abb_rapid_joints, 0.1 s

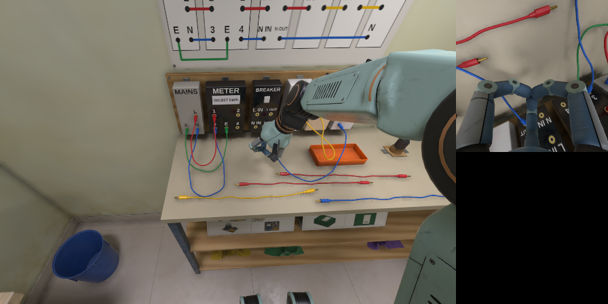R joints 0 8 102 22 43 -57, 518 65 81, 28 26 -93, 68 63 38, 1, tips 0 -10 126, 7 4 125, -7 4 124. Torso joints 106. Base. Camera 75 205 535, 70 -4 -72, -6 -100 0
MoveAbsJ [0.0,8.3,101.6,22.2,43.2,-57.3], vmax, fine, tool0;
g_MoveTo 1.0;
Set_thumb [0.0,-9.6,125.9];
Set_index [7.0,3.8,124.8];
Set_middle [-7.1,3.8,124.4];
Set_torso [105.7];
Set_base [0.0,0.0,0.0];

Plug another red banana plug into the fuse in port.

MoveAbsJ [-0.2,8.1,102.5,24.4,45.9,-67.1], vmax, fine, tool0;
g_MoveTo 22.7;
Set_thumb [0.0,-19.1,132.7];
Set_index [16.8,9.8,132.6];
Set_middle [-16.9,9.7,132.4];
Set_base [0.2,0.0,0.0];
